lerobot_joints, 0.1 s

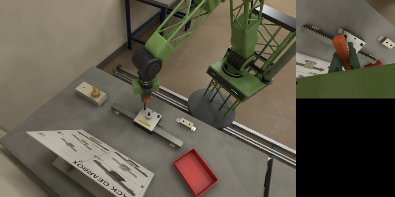R joints 0 32 98 0 51 -70, 847 -5 130, 0 0 -100, -93 36 0, 17. Torso joints 537. Base. Camera 1104 367 763, -35 -48 -81, -84 55 4
{"j1.pos": 0.4, "j2.pos": 31.8, "j3.pos": 97.7, "j4.pos": 0.1, "j5.pos": 50.6, "j6.pos": -69.5, "grip.pos": 16, "t1.pos": 537.4, "forward.pos": 0.0, "left.pos": 0.0, "turn_left.pos": 0.0}

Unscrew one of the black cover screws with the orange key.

{"j1.pos": 0.3, "j2.pos": 31.9, "j3.pos": 97.7, "j4.pos": 0.0, "j5.pos": 50.6, "j6.pos": -89.5, "grip.pos": 0, "t1.pos": 537.3, "forward.pos": 0.0, "left.pos": -0.1, "turn_left.pos": 0.0}
